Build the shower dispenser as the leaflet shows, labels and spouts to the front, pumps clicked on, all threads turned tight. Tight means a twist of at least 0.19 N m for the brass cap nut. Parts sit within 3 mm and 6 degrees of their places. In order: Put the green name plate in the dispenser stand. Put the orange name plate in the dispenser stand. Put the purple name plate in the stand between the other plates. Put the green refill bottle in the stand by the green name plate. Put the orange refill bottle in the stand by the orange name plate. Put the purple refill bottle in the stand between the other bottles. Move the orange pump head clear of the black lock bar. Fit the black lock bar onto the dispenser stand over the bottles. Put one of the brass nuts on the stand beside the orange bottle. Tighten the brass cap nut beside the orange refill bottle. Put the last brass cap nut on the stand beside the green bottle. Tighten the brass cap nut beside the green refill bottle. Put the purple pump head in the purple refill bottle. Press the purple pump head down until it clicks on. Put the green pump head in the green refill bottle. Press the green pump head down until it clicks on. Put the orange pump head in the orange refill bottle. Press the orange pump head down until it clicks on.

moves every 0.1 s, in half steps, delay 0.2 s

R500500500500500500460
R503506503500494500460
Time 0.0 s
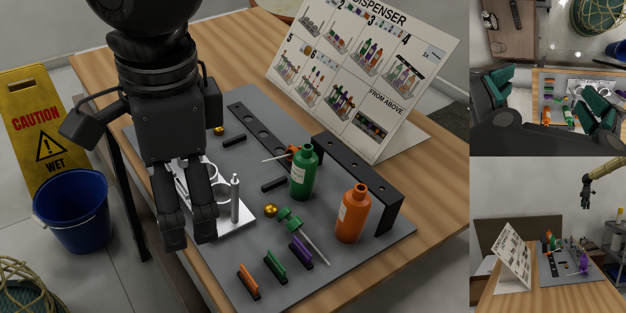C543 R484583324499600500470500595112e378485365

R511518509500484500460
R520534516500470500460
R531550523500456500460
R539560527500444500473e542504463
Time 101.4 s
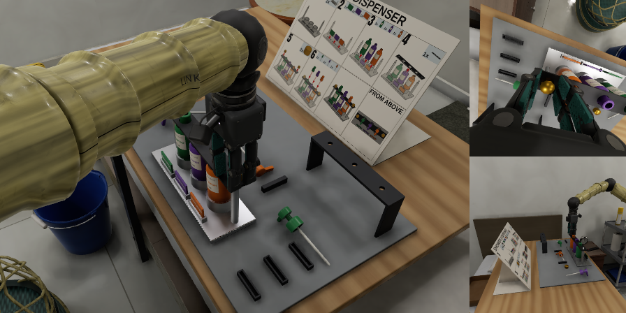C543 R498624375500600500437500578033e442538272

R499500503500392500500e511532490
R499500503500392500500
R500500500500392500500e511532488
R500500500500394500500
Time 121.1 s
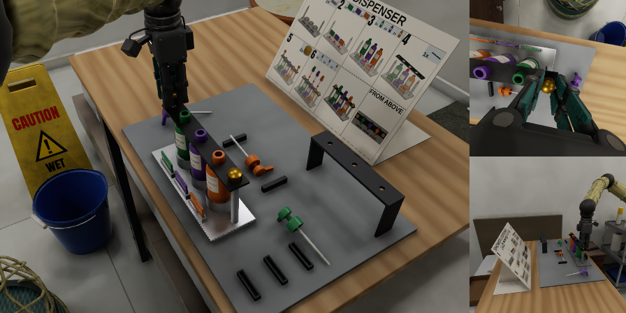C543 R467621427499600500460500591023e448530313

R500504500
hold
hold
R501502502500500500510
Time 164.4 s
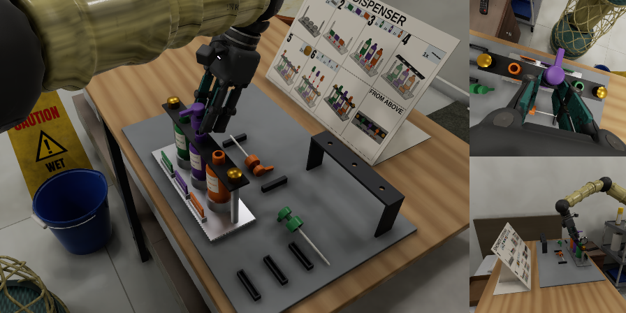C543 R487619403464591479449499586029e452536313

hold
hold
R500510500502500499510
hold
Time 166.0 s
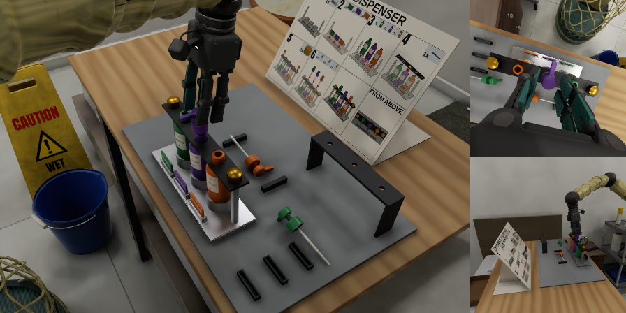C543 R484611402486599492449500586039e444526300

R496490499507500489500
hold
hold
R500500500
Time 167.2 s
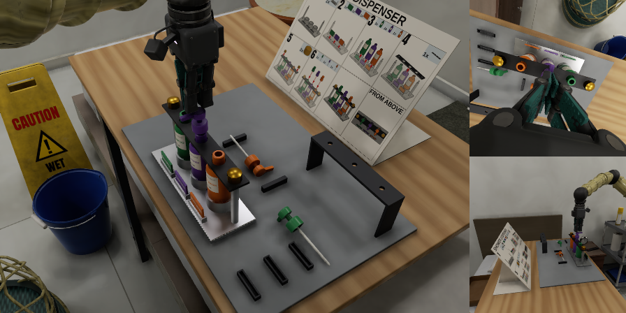C543 R482607401500600500449500586000e439522292

R503508501
R502512499
R502516499
R500518500
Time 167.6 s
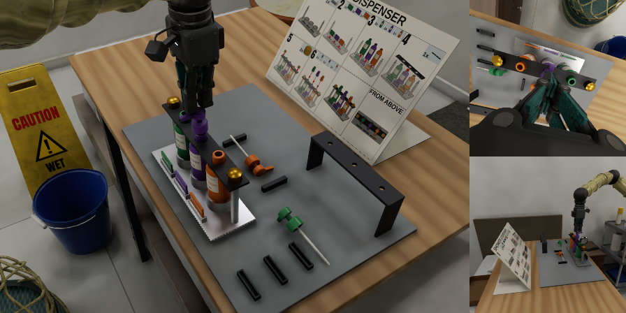C543 R483607401500600500449500586000e439522292

R500522500
R500530500
R500532500
R500532500
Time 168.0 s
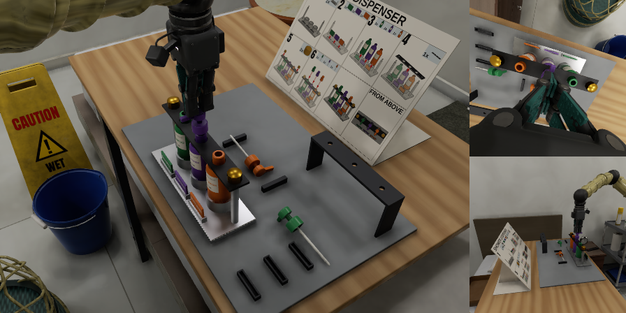C543 R483609401500600500449500586000e439522292

R500532500e511514501
Re508512499
hold
hold
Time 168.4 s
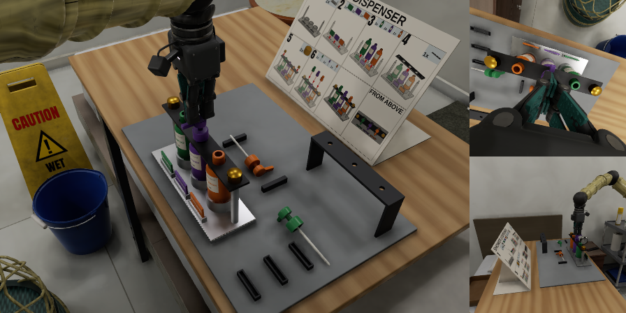C543 R483614401500600500449500586000e441524293

hold
R499500498
R505484496499498503540
R518480490498486507540
R532486481496470512540e522530495
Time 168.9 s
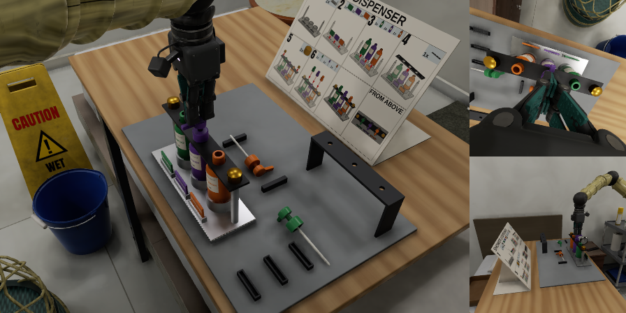C543 R483614401500600500449500586000e440524293

R551500468491456518522e535546503
R563506462489446523500e539548517
R565508462487444523500e537542530
R565506460482442521500e534538539
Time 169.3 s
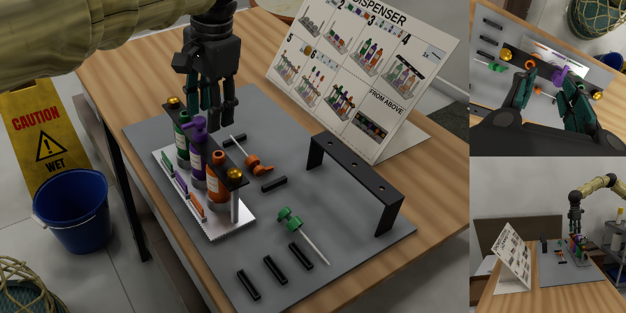C543 R490611396492600496432498574049e444529292

R563508460480442517500
R561512463478442516500
R556518467475442514500
R549524471474442511500e506498563
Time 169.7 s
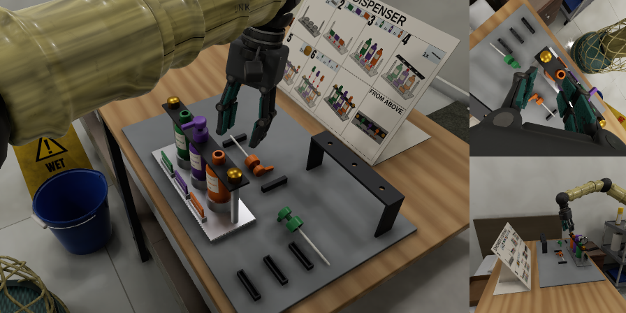C543 R504613388481596478409491539049e452538299

R544530473473442507500e500486563
R537534477474442504500e492476566
R532544481473440502500e492480558
R527550485472440499500e497492543
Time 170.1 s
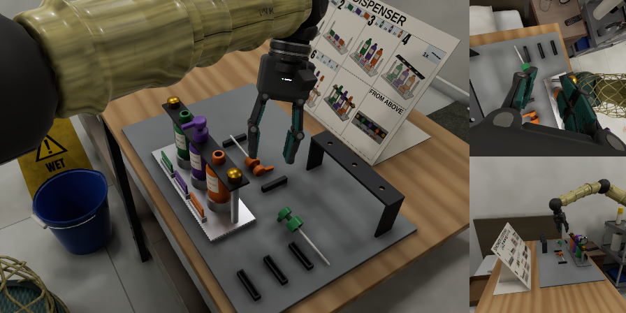C543 R515618381487588455401485500049e454539312

R522558489471440495500e502500531
R515564493472442492500e502502525
R508564497476446491500e501502521
R503558501480452492500e500502519
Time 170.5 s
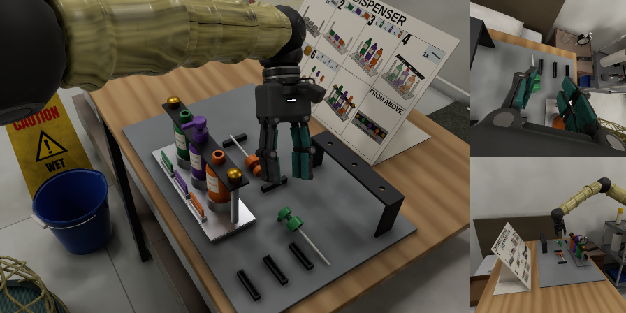C543 R522629377510577437410480461049e453537321

R501542502487466494500e500500513
R500528500492478494500e501500508
R501514502497488497500
hold
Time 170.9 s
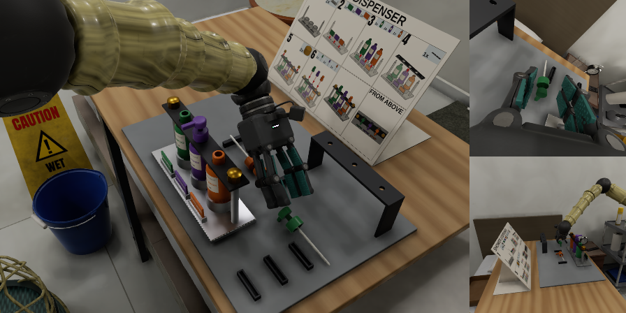C543 R523641376536566434426476437049e454538325

R498500501500500500500
hold
R499500498
R509508489
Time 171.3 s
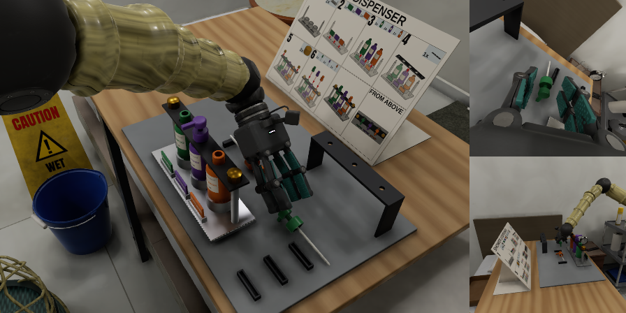C543 R523643377540565435429476433049e454538326

R515518476
R518524471502500499500
R518524471e510518478
R513520477
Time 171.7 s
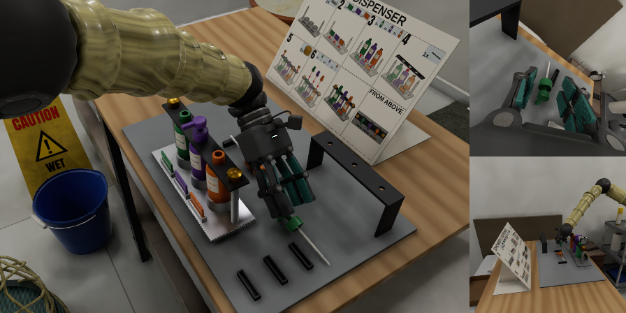C543 R524645374540565435429476433049e454539325

R510516484
hold
hold
R498498501500500500460
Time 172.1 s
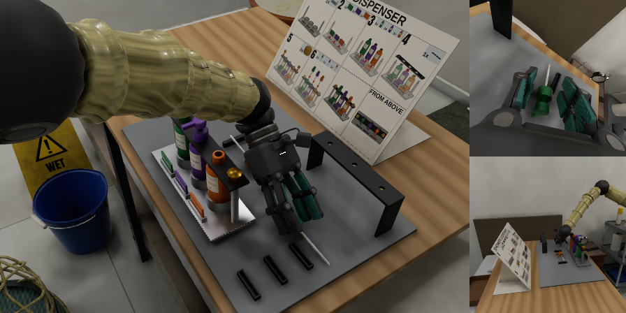C543 R528649369540565435429477433049e456541321

R500500500500500500460
R500500500500500500460
R500500500500500500471
hold
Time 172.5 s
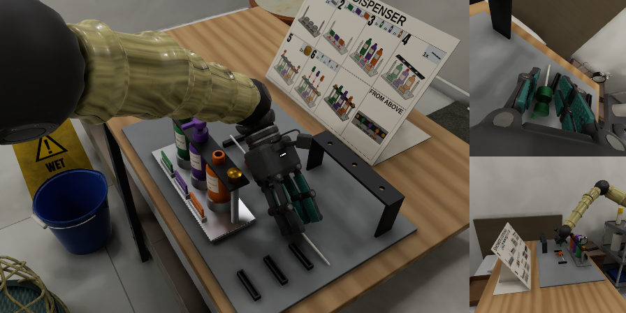C543 R528650369540565435429477433029e456541321

hold
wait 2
R498482501
R498462501
R498438501e485470486
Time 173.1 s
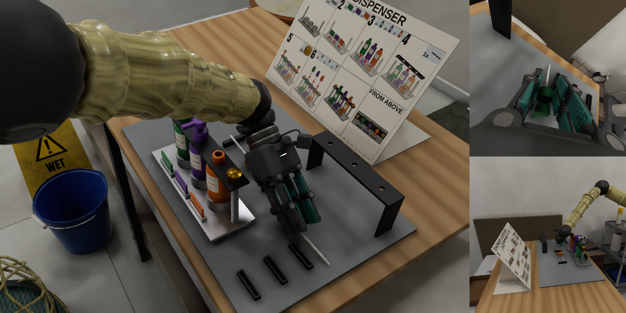C543 R528649369540565435429477433028e456541321

R495422504503498501500e480464477
R486422515509486510500e472458454
R472432530518472517500e472464434
R459438543523462526500e472470421
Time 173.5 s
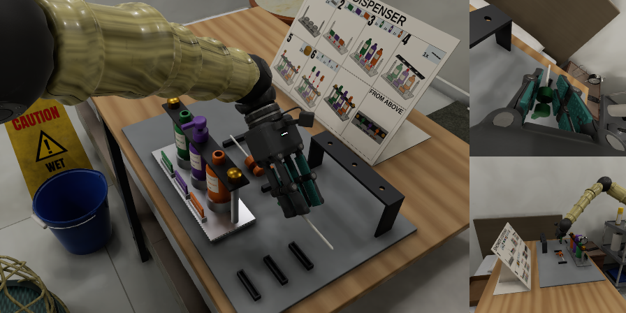C543 R527636369540567437431477431028e452535318

R450444552525456532500e476482420
R442448561524454534500e483492430
R438450567521454537500e490502444
R439454564517454539500e497512459
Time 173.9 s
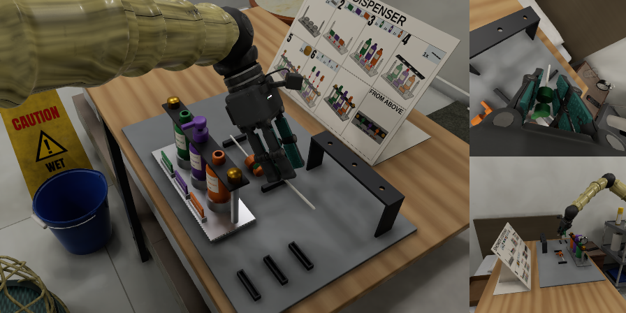C543 R518623379540583462459480411028e446529303

R440460562516454541500e505520471
R444462559512454542500e513522487
R445460556508454542500e516522505
R442460559504454543500e520522523
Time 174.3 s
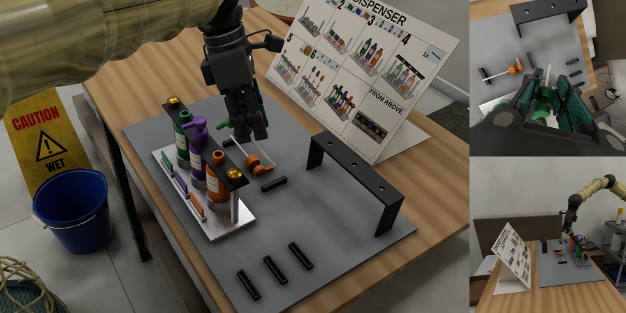C543 R505613393524596484496484401028e445530294

R440460560500454544500
R435456564495454544500
R432456567493456542500
R437462563488456540500e520514586
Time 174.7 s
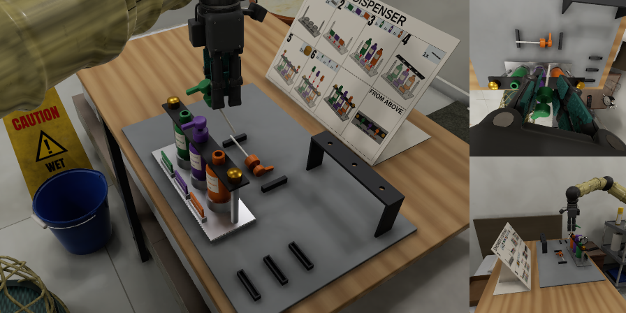C543 R492603405497599490534491406028e449534298

R446476554485456539500
R465490535485464532500
R477500520487472525500
R487510511494484515500
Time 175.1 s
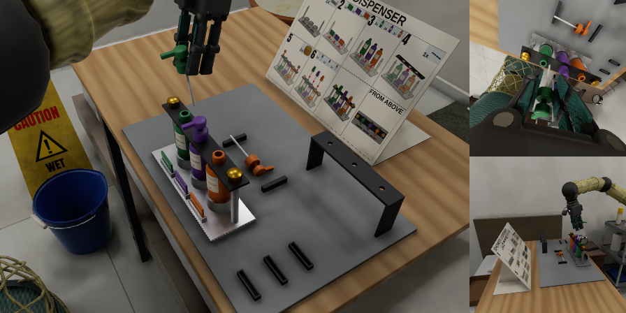C543 R480596417475594477564498423028e452536315

R492520507497494505500
R497520503
R498516501
R500510500
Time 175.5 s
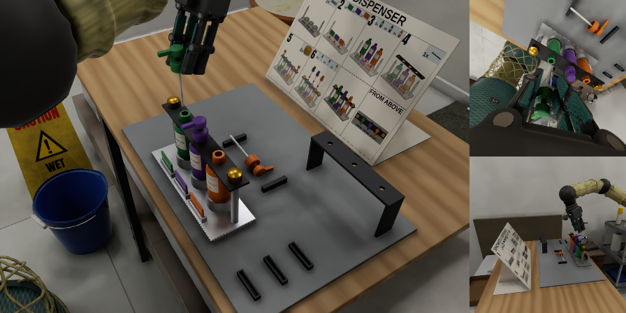C543 R477599419470590470571500430028e454539323

hold
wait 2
R500500500500498500500
R502504499500496500500
R502508499
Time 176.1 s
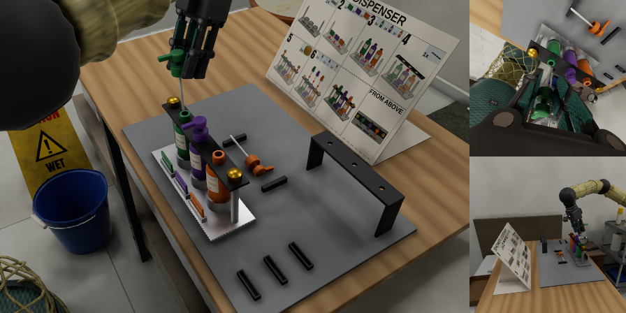C543 R477600419470591470571500430028e455540323

R501512502
R500522500
R500534500
R500546500e513524500
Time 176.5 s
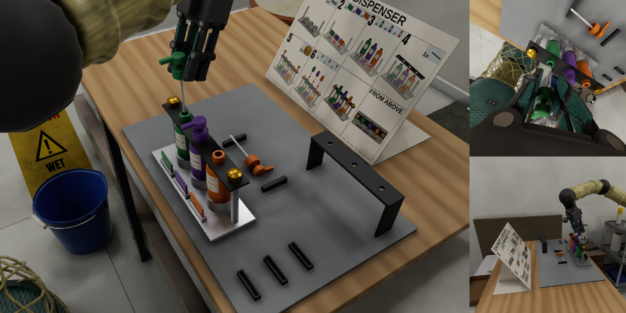C543 R478602419470591470572500431028e455540323

R501548502e513526500
R500540500e509518501
R498530501e506512500
R498522501e506510500
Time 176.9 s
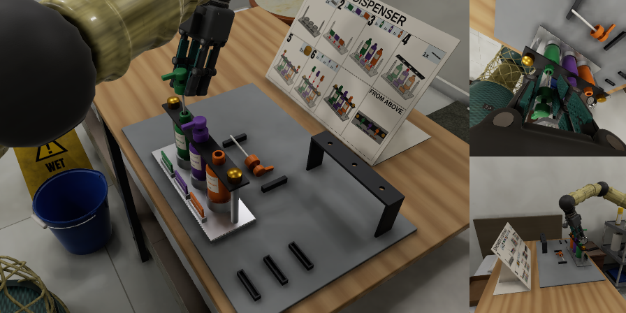C543 R478611419470590469572500431028e457545323

R500524500e504510501
R500530500500500500500e506514500
R498530501
R497538499
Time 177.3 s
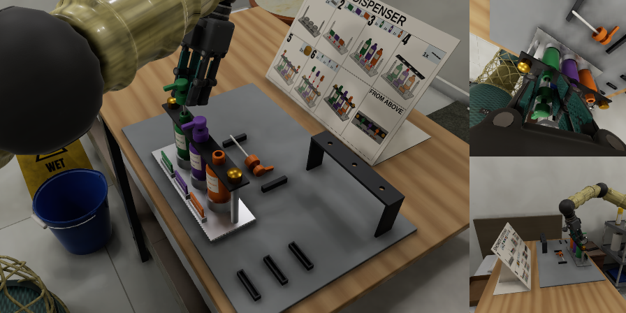C543 R478616419471590469572500431028e458546323

R499542498
R499526498
hold
hold
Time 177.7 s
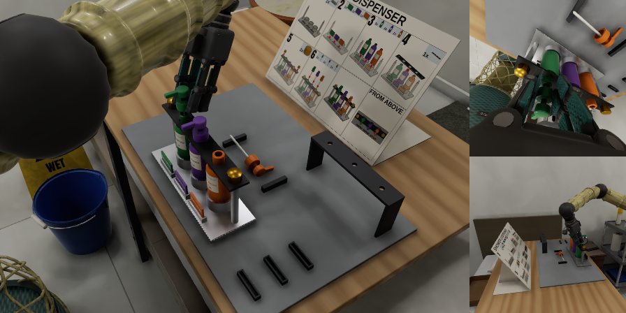C543 R478620419471590469572500431028e459548324

R500512500500500500511
hold
hold
hold
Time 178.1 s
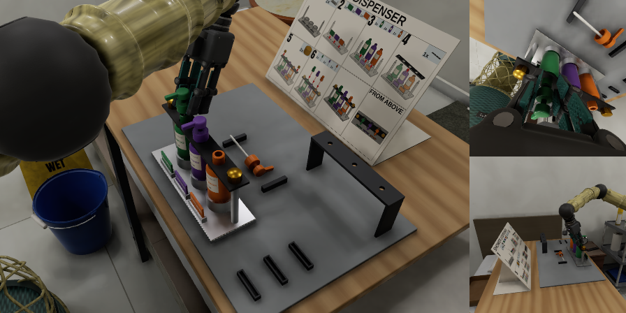C543 R478621419471590469572500431035e459549324

R498492501
R500480500
R500464500501500497500
R495460497511500490500
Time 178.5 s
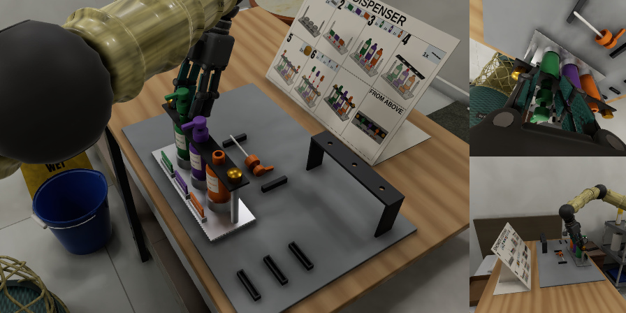C543 R478622419471590469572500431039e459549323

R492464494520500483500
R490466489524500477500e483474430
R488464489525500475500e481478424
R488464489526500477500
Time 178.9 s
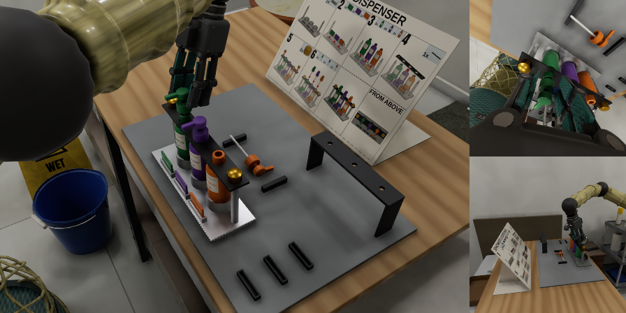C543 R477614418477594476572500431039e457544317

R489466491525500479500
R494474494520500483500
R496484495511500488500
R497494499504500494500
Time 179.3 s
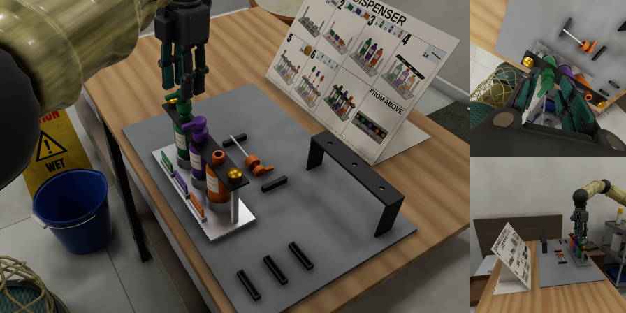C543 R475607416494600494572500431039e453539302

R498500501502500499500
hold
hold
R500498500500500500461
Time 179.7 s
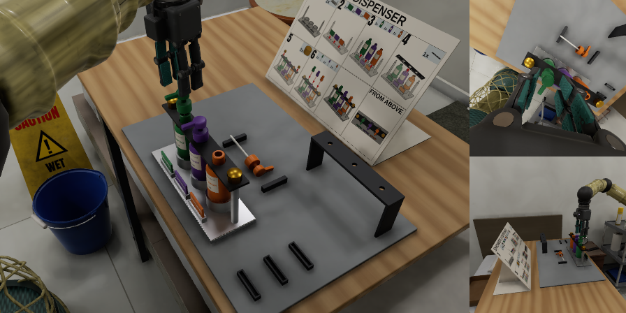C543 R474605415500600500572500431039e451538298

hold
hold
hold
R498502501
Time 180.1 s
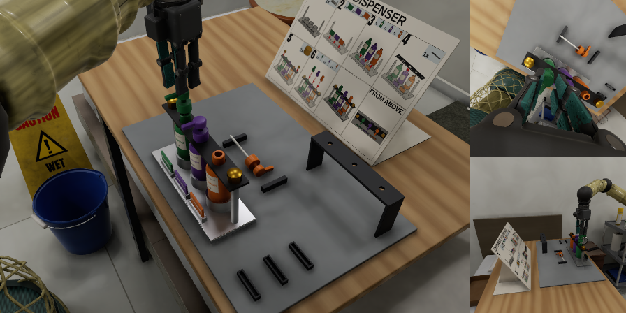C543 R474605415500600500572500431011e451538297

R498504501
R500508500
R500512500
R500516500
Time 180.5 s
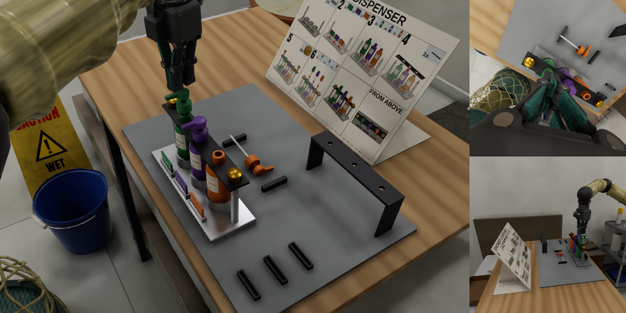C543 R474605415500600500572500431000e451538297

R501516502
R501516502
R498518501
R500526500
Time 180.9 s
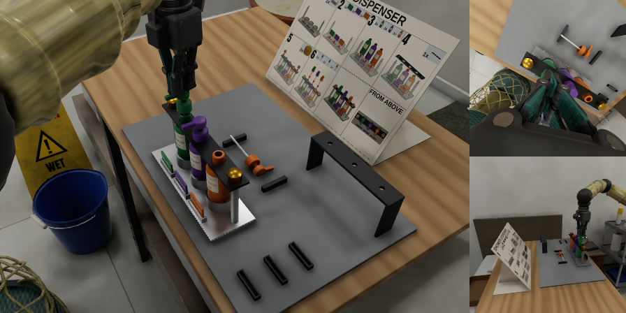C543 R474608415500600500572500431000e452539298

R502532499
R500534500
R500532500e511518501
R501532502
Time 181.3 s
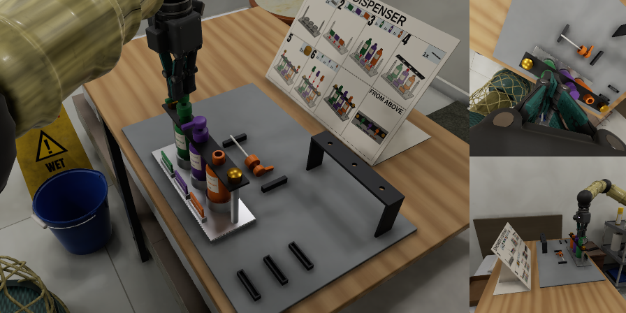C543 R474610415500600500572500431000e452539298

hold
hold
R500498500
R500480500499502503540
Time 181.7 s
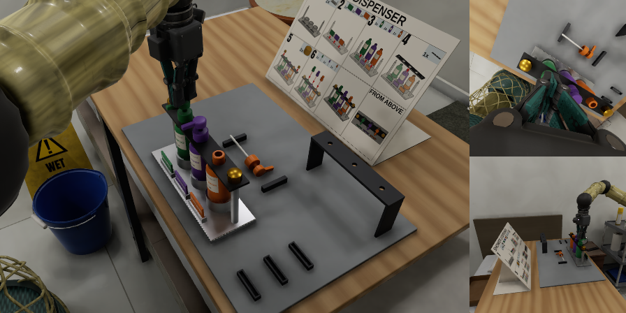C543 R474614415500600500572500431000e453541298

R500466500496514506540
R500462500489528512540
R515478495485542520524e501492529
R534496489483550525500e510510530
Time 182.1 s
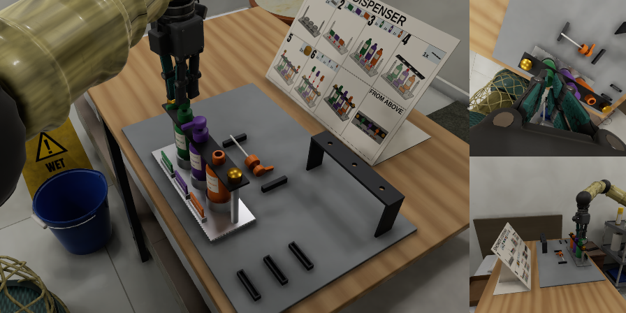C543 R474610415498600499569500428024e452539299

R559512481484554528500e519526525
R578520474489556529500
R587528471491556530500
R585532472494554532500
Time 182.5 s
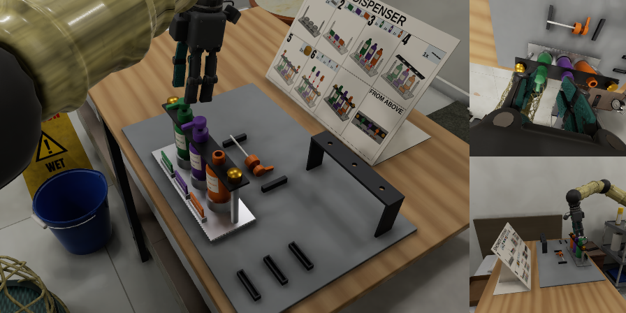C543 R481608413478597491540501408048e454540304

R577536477497554530500
R561536482501554529500
R550540486504556530500e522566478
R544546487508556531500e520570466
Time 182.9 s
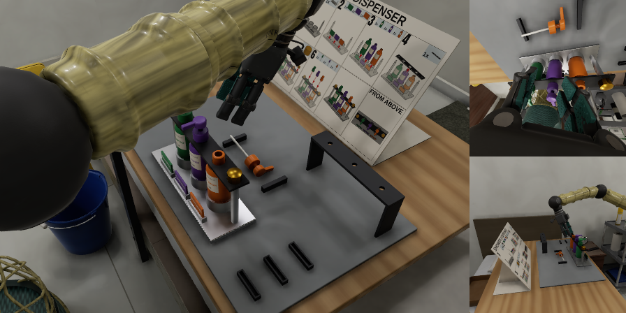C543 R500615407454589501499500400048e459551307

R537556490512556530500
R529558492514556529500
R520564498518556528500
R515568499521556525500
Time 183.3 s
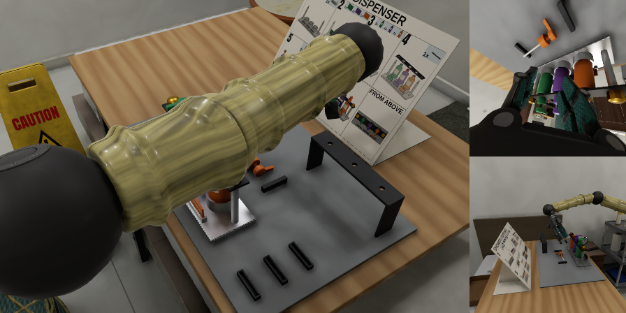C543 R510625404440575528458500409048e463565300

R508570499521552520500
R503562501522546516500
R499546503516534510500
R499530503510522505500
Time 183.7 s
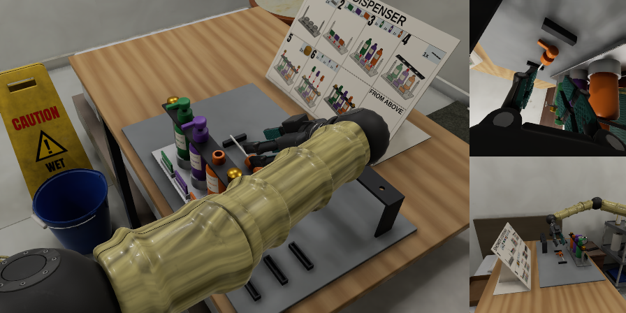C543 R514639404445558560426499433048e463578285

R497512503507512502500
hold
hold
hold
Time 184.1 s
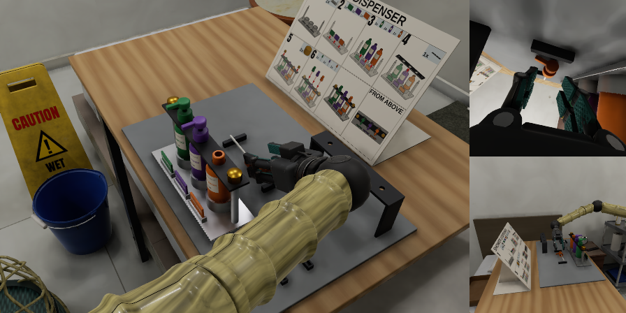C543 R514646404455549574414499448048e461585276

R490508514
R483516527501500497500
R478522537
R480520534
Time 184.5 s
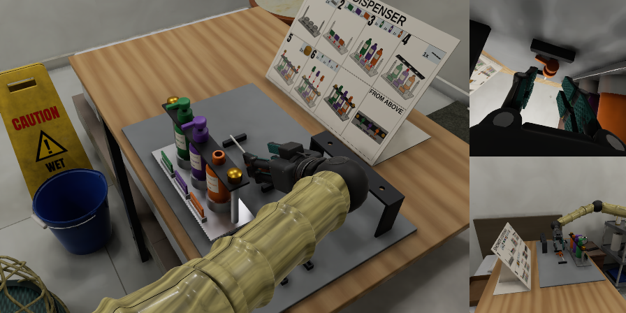C543 R513647405455549575414500449048e461585276

R483516527
R489510518
R494504508
hold
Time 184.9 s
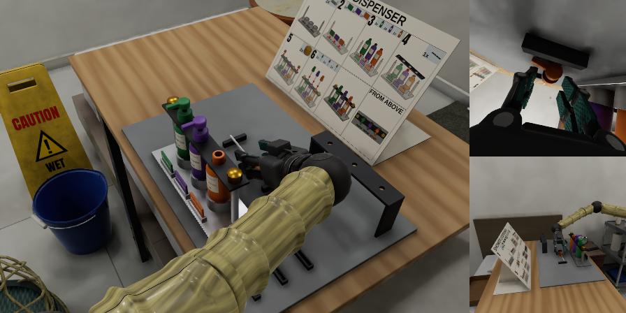C543 R509651412455549575414501449048e462587279

hold
R500500500500500500460
R499500503500500500460
R499500503500500500460
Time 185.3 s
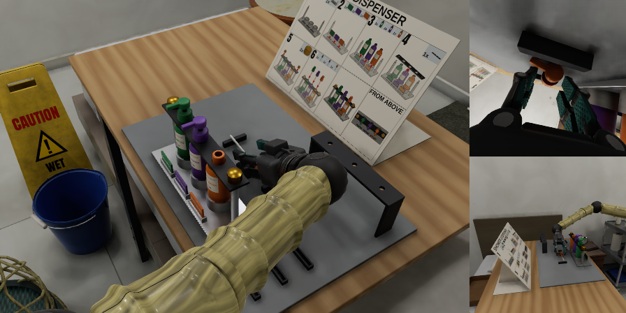C543 R508652413455549575414501449048e462587279

R500498500499500498466
hold
R500500500500500500500
hold
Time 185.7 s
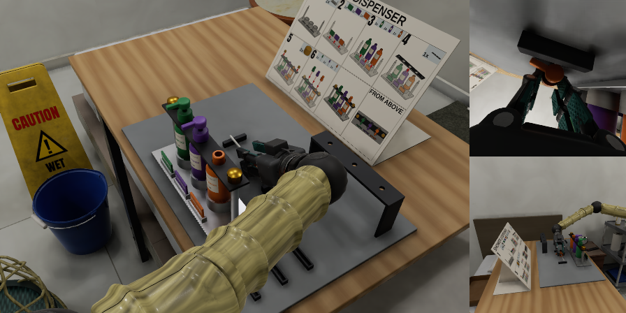C543 R508652413456549575414501449028e462587279

hold
hold
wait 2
R498482501
R499466503497506499500
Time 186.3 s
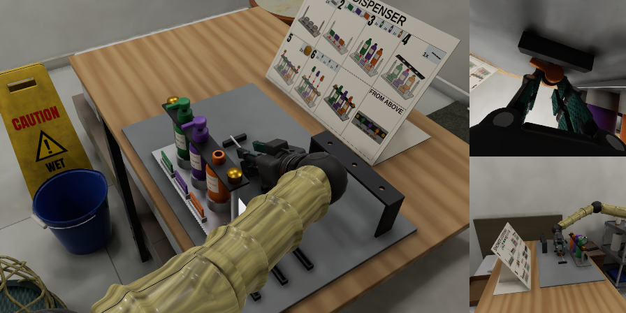C543 R508652413456549575414501449028e462587279

R501458502490520495500
R500460500480534492500e474430466
R502456499473546490500e470420466
R502452499470552491500e467410475
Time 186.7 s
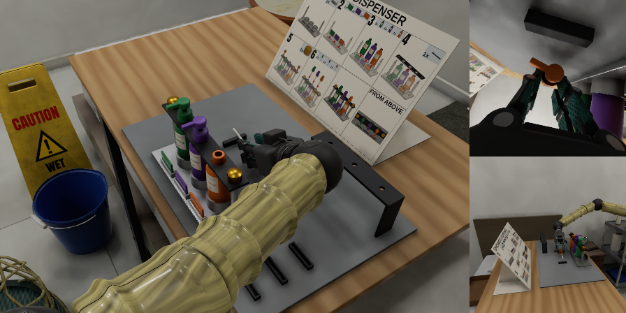C543 R509645413464554576410501457028e461581277

R502452499470552493500e466398492
R503454501471550495500e469394514
R502458499470548499500e469388533
R501462497472546503500e462372557
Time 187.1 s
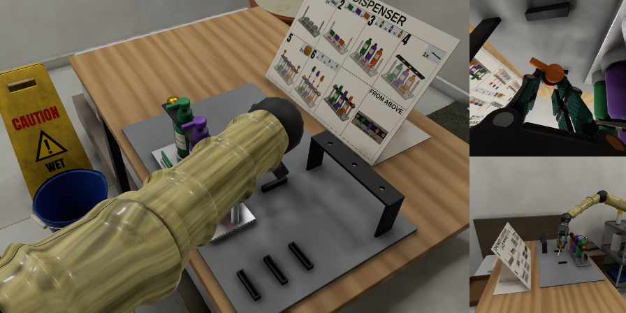C543 R509636413496571571400501493028e454563272

R499464496472548505500e451356581
R497460492471552508500
R496456487468556511500
R494456483467558515500
